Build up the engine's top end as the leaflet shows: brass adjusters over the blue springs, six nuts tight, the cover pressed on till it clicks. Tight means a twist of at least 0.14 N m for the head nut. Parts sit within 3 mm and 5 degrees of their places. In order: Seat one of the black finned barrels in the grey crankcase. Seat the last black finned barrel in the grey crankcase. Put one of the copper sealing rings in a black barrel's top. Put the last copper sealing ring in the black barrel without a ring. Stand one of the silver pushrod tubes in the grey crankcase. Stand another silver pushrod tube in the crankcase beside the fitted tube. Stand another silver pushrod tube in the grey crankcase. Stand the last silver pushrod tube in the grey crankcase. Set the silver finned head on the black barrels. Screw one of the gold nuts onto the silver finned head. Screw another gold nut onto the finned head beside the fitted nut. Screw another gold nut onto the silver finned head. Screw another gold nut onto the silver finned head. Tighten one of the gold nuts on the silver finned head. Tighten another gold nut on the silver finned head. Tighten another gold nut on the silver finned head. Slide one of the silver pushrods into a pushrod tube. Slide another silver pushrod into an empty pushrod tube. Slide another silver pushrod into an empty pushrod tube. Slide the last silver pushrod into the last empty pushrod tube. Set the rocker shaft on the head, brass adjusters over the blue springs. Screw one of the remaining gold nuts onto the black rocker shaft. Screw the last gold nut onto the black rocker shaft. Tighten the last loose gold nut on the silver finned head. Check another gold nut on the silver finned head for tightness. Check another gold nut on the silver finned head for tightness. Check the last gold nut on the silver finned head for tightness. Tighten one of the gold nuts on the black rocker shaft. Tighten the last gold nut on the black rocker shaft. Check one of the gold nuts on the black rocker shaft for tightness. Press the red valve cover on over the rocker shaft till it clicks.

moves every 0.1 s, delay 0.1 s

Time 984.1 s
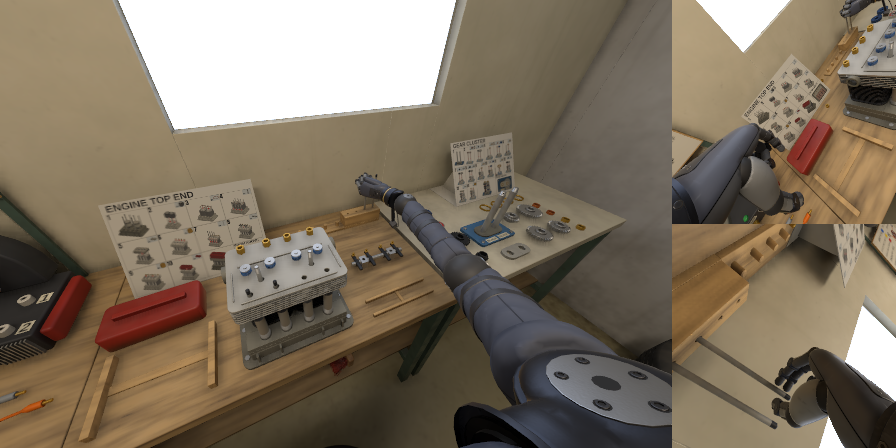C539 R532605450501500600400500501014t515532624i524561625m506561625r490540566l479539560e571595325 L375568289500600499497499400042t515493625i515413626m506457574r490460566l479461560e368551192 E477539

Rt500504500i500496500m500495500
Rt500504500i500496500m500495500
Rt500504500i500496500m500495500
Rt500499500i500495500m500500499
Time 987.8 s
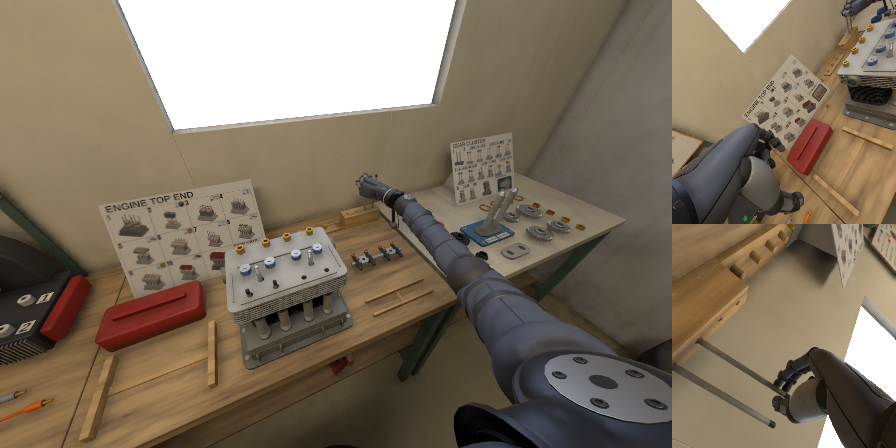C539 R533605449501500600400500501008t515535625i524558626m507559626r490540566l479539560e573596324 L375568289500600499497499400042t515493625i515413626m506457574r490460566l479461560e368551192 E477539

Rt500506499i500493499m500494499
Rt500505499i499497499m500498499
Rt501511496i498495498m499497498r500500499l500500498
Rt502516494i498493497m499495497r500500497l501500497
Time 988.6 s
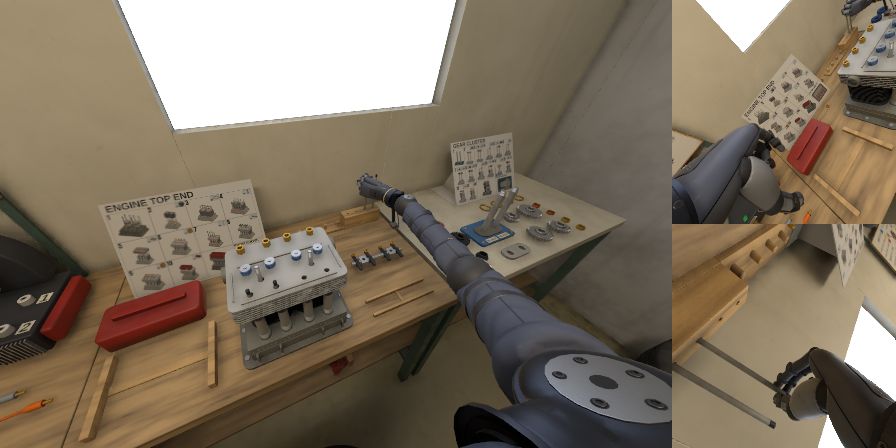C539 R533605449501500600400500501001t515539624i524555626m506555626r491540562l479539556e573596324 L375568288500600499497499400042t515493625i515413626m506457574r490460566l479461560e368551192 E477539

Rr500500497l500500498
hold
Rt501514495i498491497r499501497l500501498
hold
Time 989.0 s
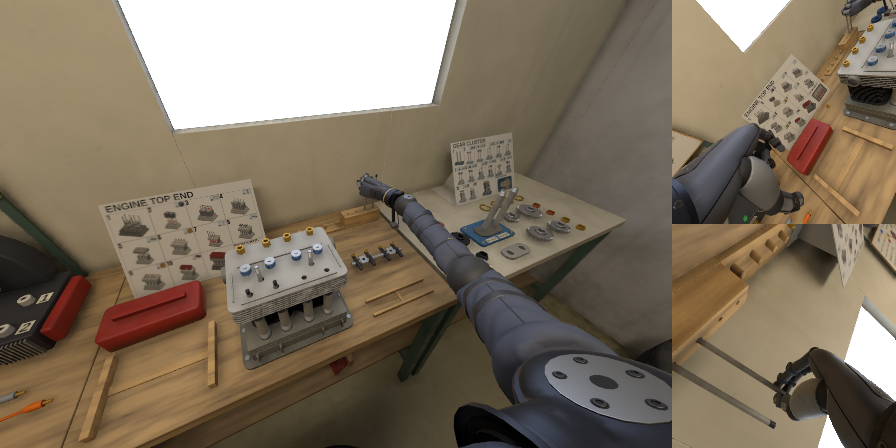C539 R533605449501500600400500501001t515539624i524555626m507555625r491540559l479540554e573596324 L375568288500600499497499400042t515493625i515413626m506457574r490460566l479461560e368551192 E477539

R500498499
R500488499r500501498l500501499
R500477499
R500468499
R500466496i498491496r500502499l500501499
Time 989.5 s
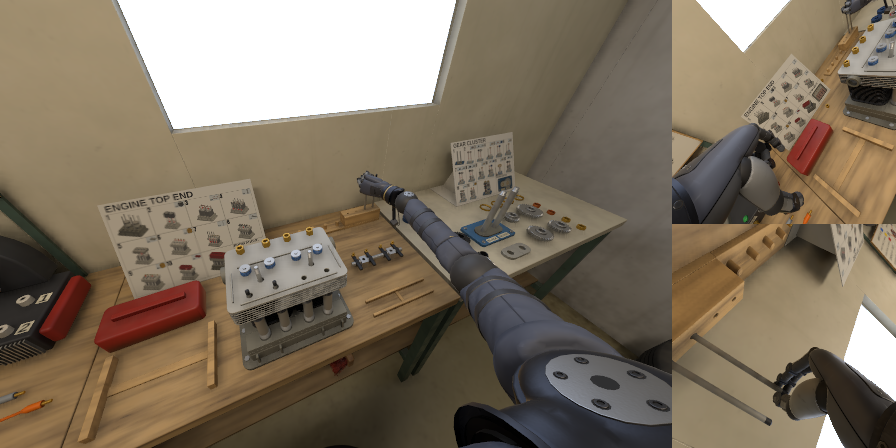C539 R533601449502501600400500502000t517541624i524554626m506552624r490542556l478541552e575594324 L375568288500600499497499400042t515493625i515413626m506457574r490460566l479461560e368551191 E477539

R501466497t500510496i498494497
R500469499
R499471498500499500500
R498471491500497500500
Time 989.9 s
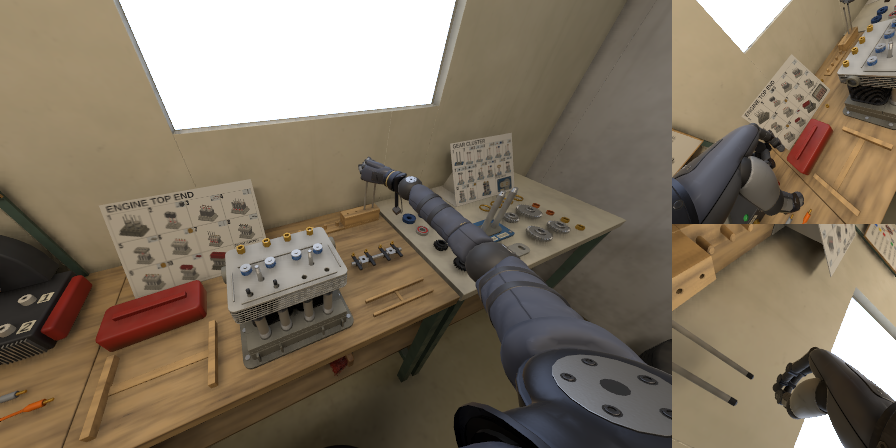C539 R533589449502500600400500502000t515544623i523551625m506551623r490543556l478542551e582586326 L375568289500600500497500400042t515493625i515413626m506457574r490460566l479461560e368551193 E477539

R495469477500493500500i499494498
R491469463500490500500
R489470456500488500500
R488470455500487500500t500501500i499498499m500501501r499501499l500500499
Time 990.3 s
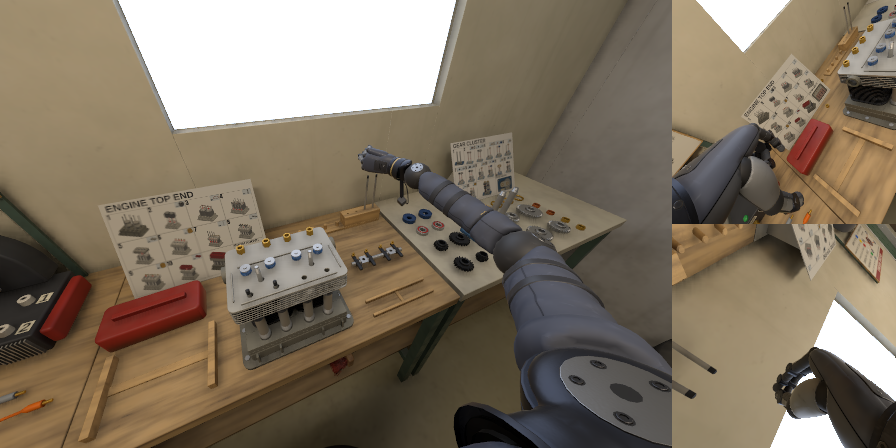C539 R530575439493500600400500493000t515544623i523552625m506551623r490543556l478542551e593577323 L375568289500600499497499400042t515493625i515413626m506457574r490460566l479461560e368551192 E477539

R488470455500486500500t500498501i500499500m500502502r500500501l501499501
R488470454500486500500t500499500i500499500r500499503l501499502
R490471453501486500500r500498504l501499503
R491473451501486500500t500502500i499498499m500499500
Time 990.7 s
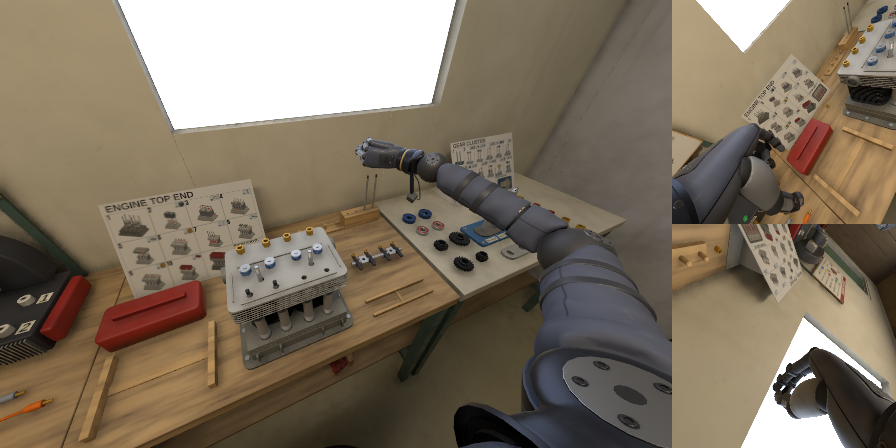C539 R524562420474500597403500474000t515542623i524552626m506552625r490543557l478541552e606570316 L375568288500600499497499400042t515493625i515413626m506457574r490460566l479461560e368551192 E477539

R492476450500486500500r500499502l500499502
R494477450500486500500
R495479449500485500500
R495480448500485500500i500497499
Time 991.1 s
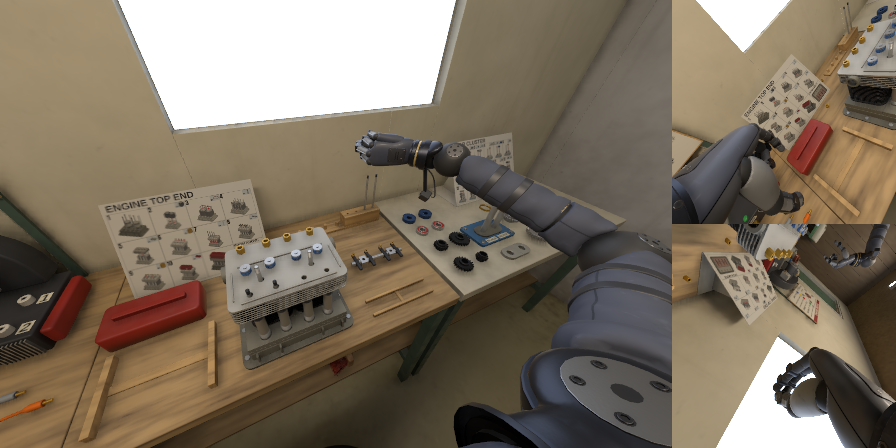C539 R520552398455500589411500455000t515543624i523552625m506552625r490541560l478540554e614565308 L375568289500600499497499400042t515493625i515413626m506457574r490460566l479461560e368551192 E477539

R496481448501485500500t500502499
R496480449501486501500
R496480449500486501500
R495481448500485500500
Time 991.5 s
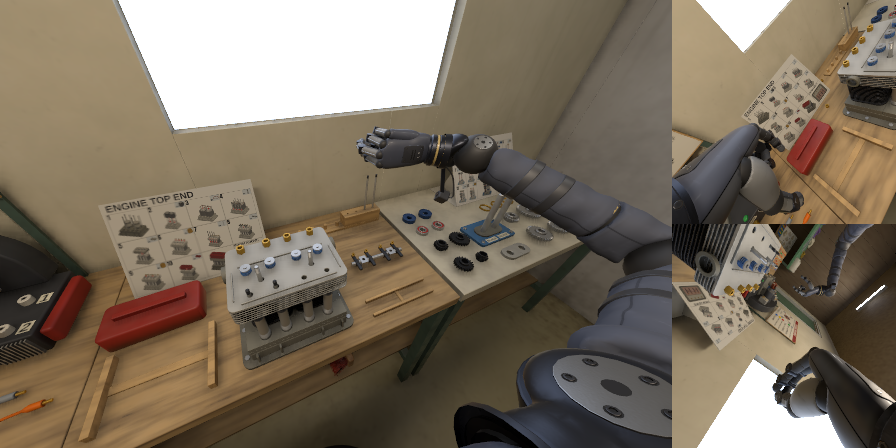C539 R518544375438500578422500438000t515543624i524551625m506552625r490541560l478540554e621560300 L375568289500600499497499400042t515493625i515413626m506457574r490460566l479461560e368551192 E477539

R491483449501484500500
R486485450501484500500
R480489452500484500500
R474493454500484500500
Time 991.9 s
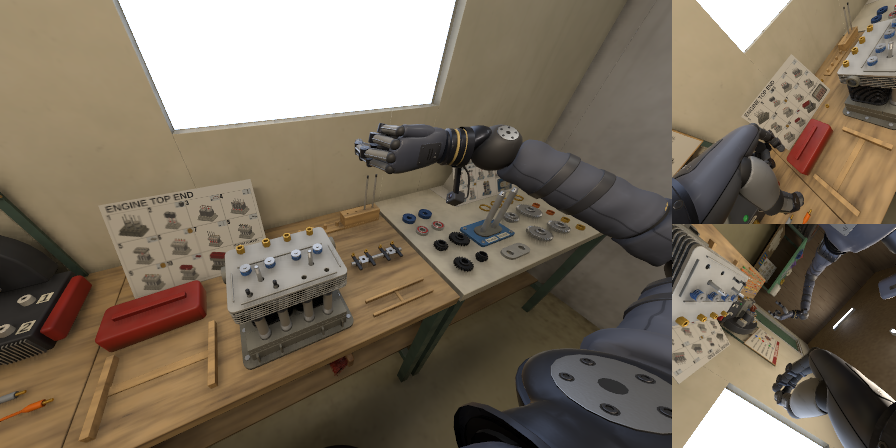C539 R513537353422500563437500422000t515543624i524551625m506552625r490541560l478540554e624555294 L375568289500600499497499400042t515493625i515413626m506457574r490460566l479461560e368551192 E477539

R467498458500485501500
R463503462500485501500
R460511468500485500500
R461518474501486500500
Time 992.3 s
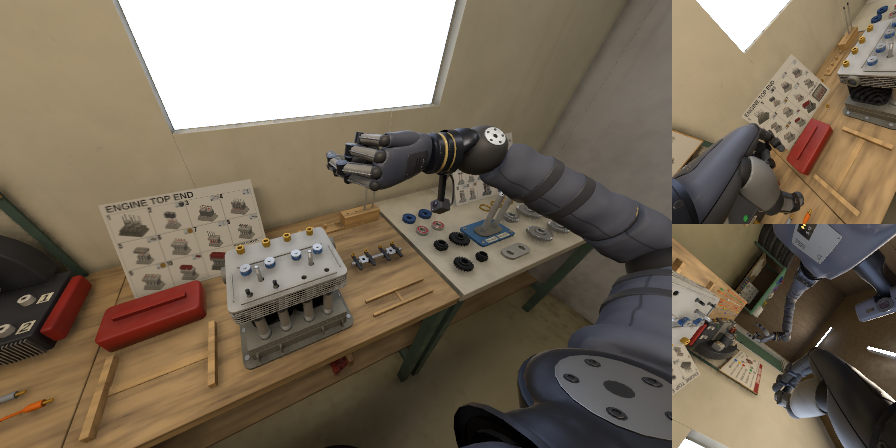C539 R500536333410500544456500410000t515543624i524551625m506552625r490541560l478540554e619561303 L375568289500600499497499400042t515493625i515413626m506457574r490460566l479461560e368551192 E477539

R471522485500489500500
R483522494500493500500
R493514499
hold
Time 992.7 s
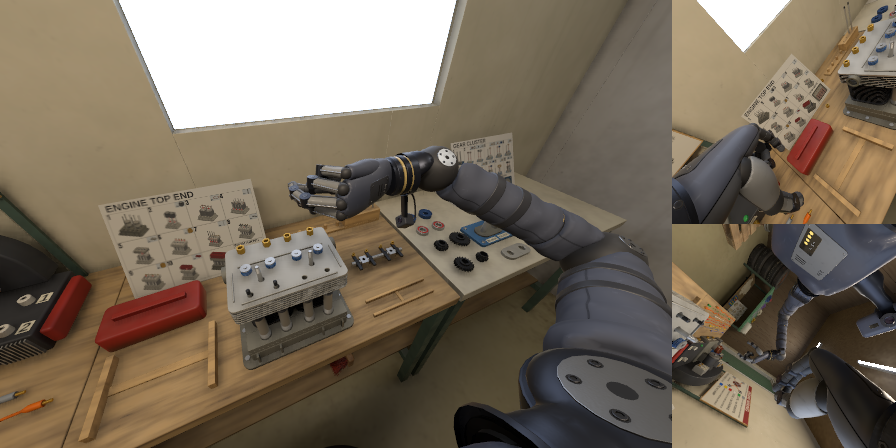C539 R487545325404500529471500404000t515543624i524551625m506552625r490541560l478540554e609570313 L375568288500600499497499400042t515493625i515413626m506457574r490460566l479461560e368551192 E477539

hold
R500500500
hold
hold
hold
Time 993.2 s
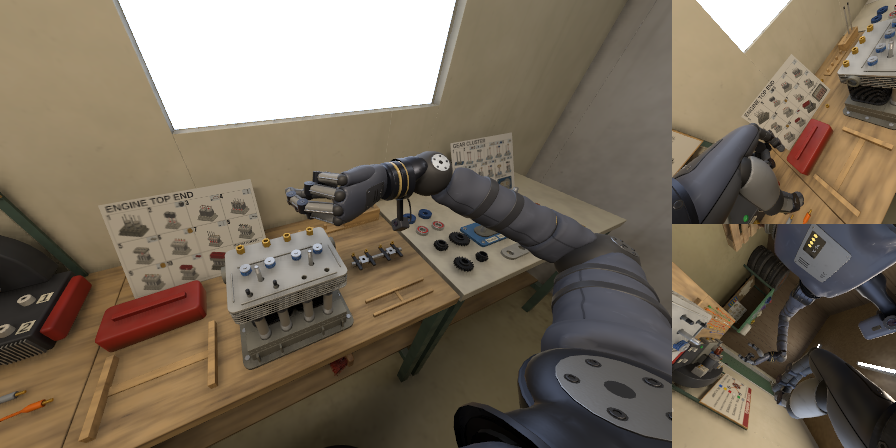C539 R486546325404500529471500404000t515543624i524551625m506552625r490541560l478540554e609570313 L375568288500600499497499400042t515493625i515413626m506457574r490460566l479461560e368551192 E477539

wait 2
R506508515500505500500i499498500r500500501l501500501
R513517531500511500500t500499500i499501500m500501500r500500502l501500502
R518522539500514500500t500496501i500504500m500504500r500499505l500500503
R519524540500515500500t500494501i500506500m500505501r500499505l500500503
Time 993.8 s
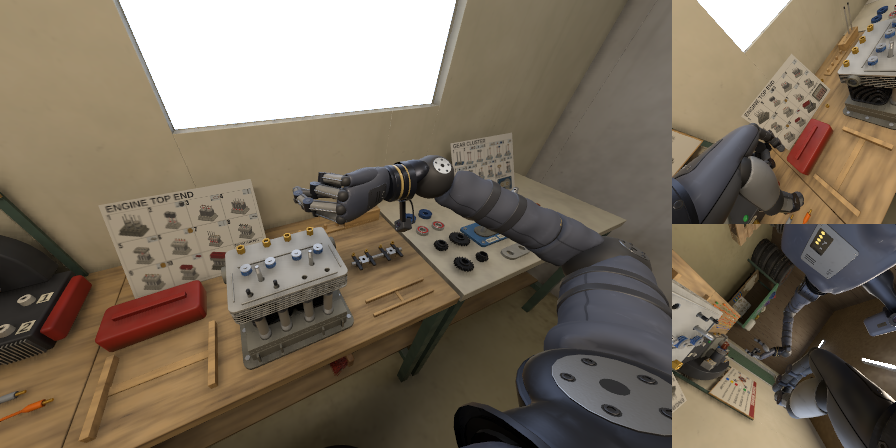C539 R489549332407500536464500407000t515542624i524552626m506552625r490541561l479540555e612570310 L375568289500600499497499400042t515493625i515413626m506457574r490460566l479461560e368551192 E477539

R518524541500515500500r500499503
R517524542500515500500t500496500i500504500m500503500
R517524542500515500500l500499501
R518524541500516500500t500497500i500502500m500503500
